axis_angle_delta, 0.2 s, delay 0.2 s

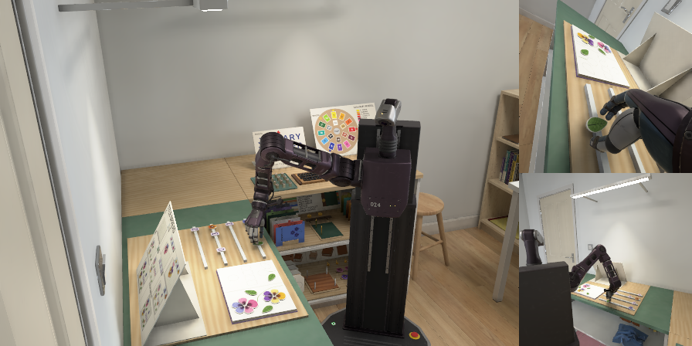R 192 -475 842, 3 5 -100, 98 -21 2, 37, tips 13 15 105, 20 65 105, 5 64 105, -8 34 55, -18 33 50. Base. Camera 1783 -24 1819, -89 -24 -39, -25 97 -3

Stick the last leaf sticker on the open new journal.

position: 0.7 -0.4 -1.3; gripper: 3.7; thumb: 0.0 0.0 0.0; index: 0.0 0.0 0.0; middle: 0.0 0.0 0.0; ring: 0.0 0.0 0.0; little: 0.0 0.0 0.0
base: 0.0 0.0 0.0
